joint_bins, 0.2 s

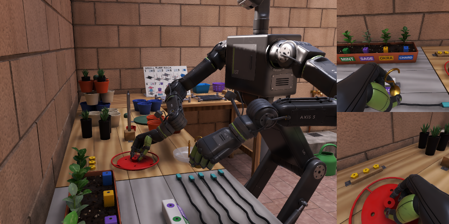R joints 51 16 -88 84 1 -84 154, 562 -43 25, 56 31 -77, 49 -87 0, 12, tips 15 27 125, 15 64 126, 6 44 75, -10 40 66, -21 39 60. L joints 5 67 -12 104 78 -42 33, 481 342 142, 9 -55 -83, -99 -16 0, 10, tips 17 -29 124, 15 -63 125, 7 -45 63, -10 -43 56, -22 -42 51. Torso joints 432. Base. Camera 840 1014 469, -36 -90 -23, -93 37 0

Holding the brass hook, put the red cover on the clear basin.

128 128 128 130 128 127 127 0 130 137 125 130 119 124 128 128 126 128 128 127 128 129 126 128 128 128 128 128 128 128 0 128 128 128 128 128 128 128 128 128 128 128 128 128 128 128 128 128 128 128
